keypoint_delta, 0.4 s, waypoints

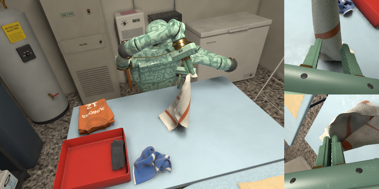R 173 430 708, 27 82 -51, -79 49 36, 4. L 160 600 840, -34 50 -80, -92 0 39, 37. Base. Camera 1584, -7 60 80, 99 12 0

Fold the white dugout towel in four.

R499500500499502502506497499 L444493498524498483529498496 B500500500
